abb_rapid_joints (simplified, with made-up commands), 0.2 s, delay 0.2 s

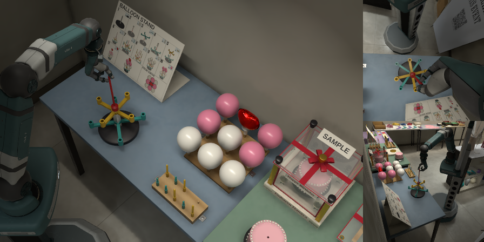R joints -65 25 87 69 -119, 312 459 340, 60 4 -80, -80 -6 -60, 1, tips 13 35 124, 16 58 125, 6 44 70. Torso joints 637. Base. Camera 574 -632 1597, 1 58 -82, 100 -1 1
MoveAbsJ [-65.2,25.1,86.8,68.6,-118.9], v10, fine, tool0;
g_MoveTo 1.2;
Set_thumb [12.9,34.6,124.1];
Set_index [16.1,57.9,124.9];
Set_middle [6.2,43.8,69.7];
Set_torso [637.5];
Set_base [0.0,0.0,0.0];

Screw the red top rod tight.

MoveAbsJ [-64.1,30.7,78.1,71.0,-65.8], v200, fine, tool0;
g_MoveTo 0.0;
Set_thumb [18.7,50.4,119.2];
Set_index [17.9,46.3,120.0];
Set_middle [6.3,43.9,64.9];
